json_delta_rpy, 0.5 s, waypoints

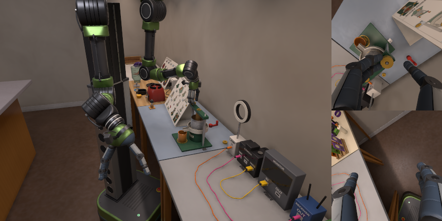R 461 -519 291, 36 -36 -86, -89 -42 -19, 126, tips 0 -75 146, 12 74 147, -12 74 147. L 358 243 237, 0 0 -100, 2 100 0, 47, tips 0 47 146, 12 -17 147, -12 -18 147. Base. Camera 833 -878 745, -47 77 -43, 86 52 0

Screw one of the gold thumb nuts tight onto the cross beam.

{"right": {"position": {"x": -0.1, "y": -0.5, "z": -0.1}, "rotation": {"roll": -0.1, "pitch": 0.0, "yaw": 0.0}}, "left": {"position": {"x": -0.2, "y": 0.2, "z": 0.0}, "rotation": {"roll": 0.0, "pitch": 0.1, "yaw": -28.5}, "grip": 0.00, "thumb": {"thumb_x": 0.0, "thumb_y": -50.9, "thumb_z": -16.0}, "index": {"index_x": 0.0, "index_y": 40.2, "index_z": -19.2}, "middle": {"middle_x": 0.0, "middle_y": 42.9, "middle_z": -19.5}}, "base": {"forward": -0.1, "left": -0.1, "turn_left": 0.0}}
